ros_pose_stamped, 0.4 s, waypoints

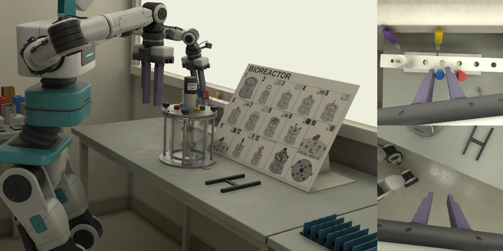R 400 -270 280, 0 0 -100, 78 -62 0, 36. L 525 527 166, 20 19 -96, 73 -69 2, 28. Base. Camera 585 -1874 607, -4 97 -24, 100 5 4
right_pose: {position: {x: 0.4000, y: -0.2700, z: 0.2805}, orientation: {x: 0.900, y: 0.436, z: -0.001, w: 0.002}}
right_gripper: {position: 0.0360}
left_pose: {position: {x: 0.5253, y: 0.5273, z: 0.1658}, orientation: {x: -0.909, y: -0.394, z: -0.127, w: 0.047}}
left_gripper: {position: 0.0282}
base: {forward: 0.0000, left: 0.0000, turn_left: 0.000}

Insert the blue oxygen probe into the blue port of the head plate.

right_pose: {position: {x: 0.3999, y: -0.2701, z: 0.2802}, orientation: {x: 0.899, y: 0.439, z: 0.002, w: 0.000}}
left_pose: {position: {x: 0.5226, y: 0.5249, z: 0.1698}, orientation: {x: -0.910, y: -0.391, z: -0.127, w: 0.051}}
left_gripper: {position: 0.0000}
